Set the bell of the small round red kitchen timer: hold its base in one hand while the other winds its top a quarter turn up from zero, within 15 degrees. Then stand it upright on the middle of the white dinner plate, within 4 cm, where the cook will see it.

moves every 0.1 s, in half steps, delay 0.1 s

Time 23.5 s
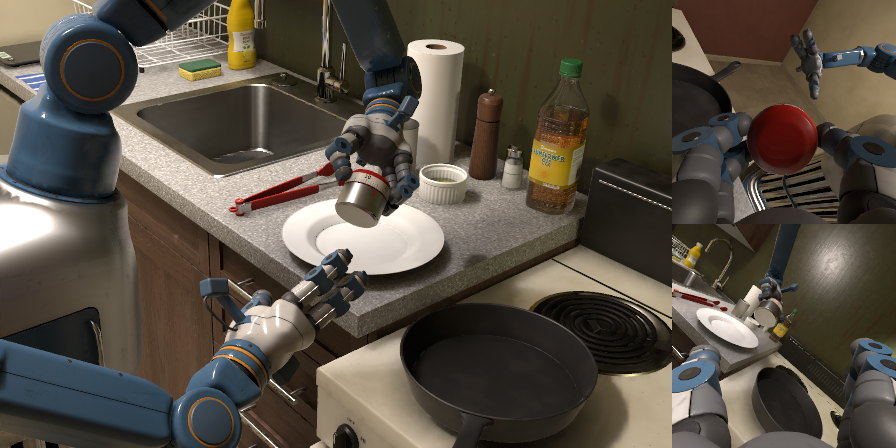C526 R495622449543483589569443456115t500429616i515570617m485571617e405594390 L516617514481542411415448494052t500538615i515464617m485463617e487530543

L504512577534500483500
L504516577534500483500
L503518575534500483500
L501522573535500484500
L501526573533500485500
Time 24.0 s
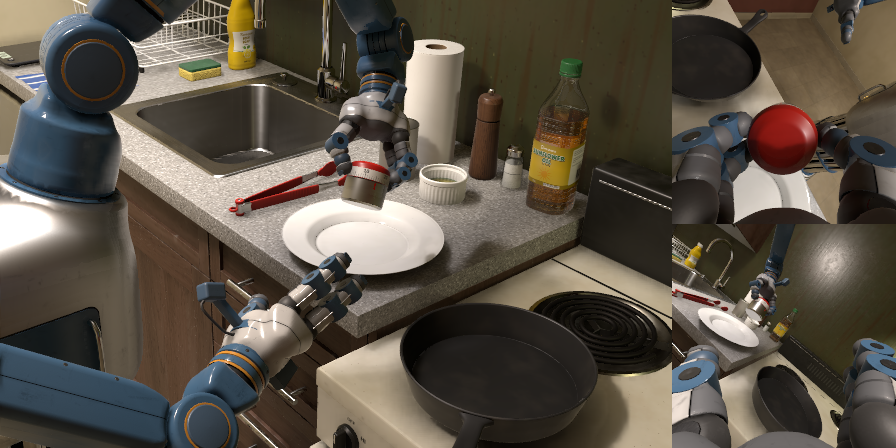C526 R495622448542482589569443456115t500428616i515571617m485571617e405594390 L517621535490571430408467480052t500538615i516464617m485463617e482524543

L500530571534500483500
L499534570534500483500
L499540563534500483500
L500546557535500484500
L499552549533500485500
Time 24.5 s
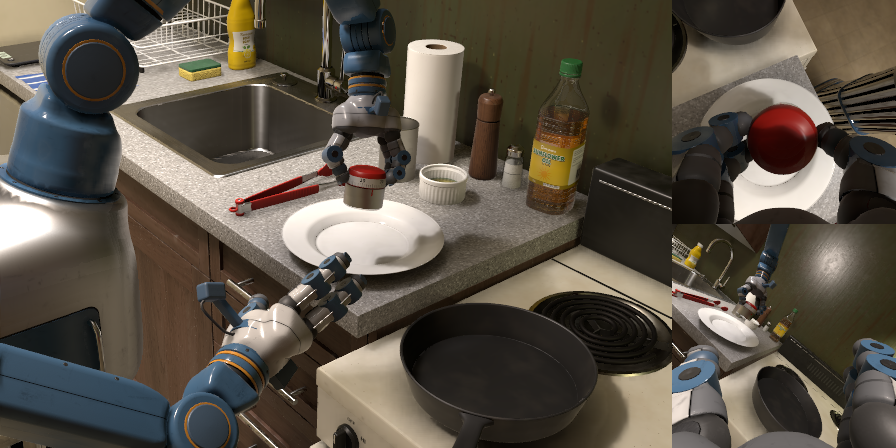C526 R495622448542482589569443456115t500428616i515571617m485571617e405594390 L517631551502588453404488473052t500538615i516464617m485463617e480523544

L497556537527500487500
L497556524517500493500
L498550513
L500530506
hold
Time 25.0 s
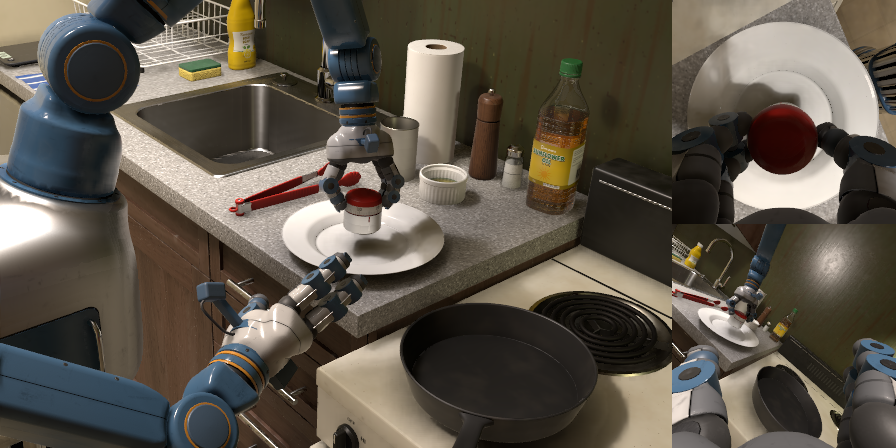C526 R495622448542483589569443456115t500428616i515571617m485571617e405594390 L517645559509594468404499472052t500538615i516464617m485463617e483528546

hold
hold
hold
hold
L500512500
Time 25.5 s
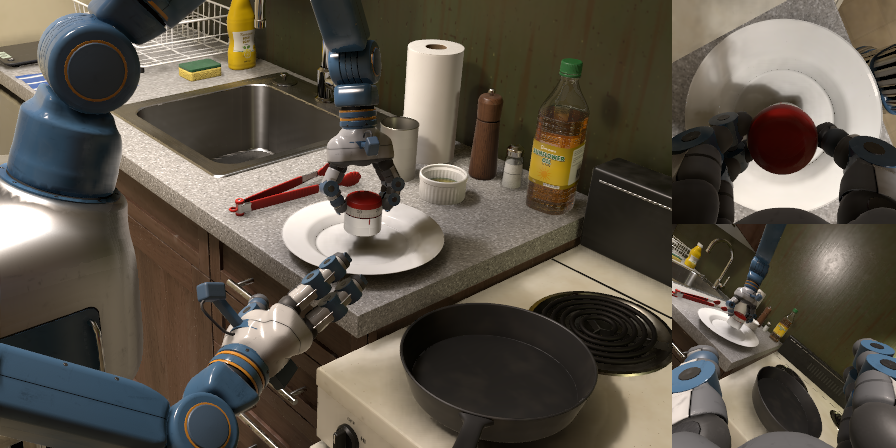C526 R495622448542483589569443456115t500428616i515571617m485571617e405594390 L517646559509594468404499472052t500538615i516464617m485463617e483528547

L500522500
L500524500
L498520501
L498514501
L498510501
